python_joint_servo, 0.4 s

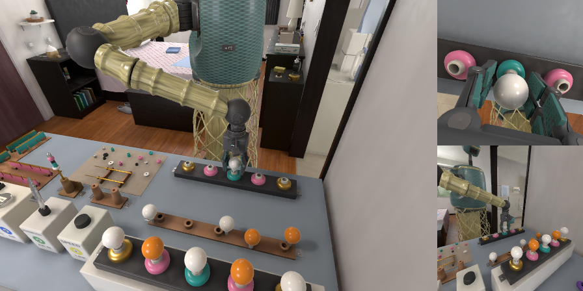R joints 88 27 68 110 80 69 106, 628 12 82, 0 0 -100, -36 -93 0, 54. Torso joints 788. Camera 1251 -50 656, -79 0 -61, 1 100 -1
arm.servo_j([1.539, 0.477, 1.192, 1.913, 1.403, 1.208, 1.843])
arm.gripper.move(0.054)
torso.move(0.788)

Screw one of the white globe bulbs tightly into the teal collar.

arm.servo_j([1.570, 0.464, 1.154, 1.912, 1.425, 1.176, 1.159])
